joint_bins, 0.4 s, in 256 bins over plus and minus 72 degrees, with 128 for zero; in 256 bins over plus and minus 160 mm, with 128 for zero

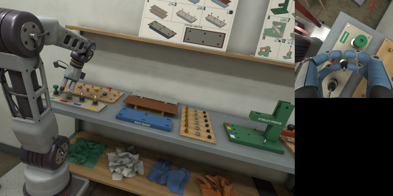R joints -4 -17 122 18 85 -30, 533 97 27, -18 30 -94, 86 51 0, 3, tips 18 -11 128, 18 8 128, -18 15 131, -18 -14 131. Torso joints 52. Base. Camera -172 -417 379, 92 14 -36, 21 -97 15

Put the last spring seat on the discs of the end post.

129 127 126 129 130 132 51 128 123 129 128 136 130 128 136 130 128 119 130 128 128 128 128
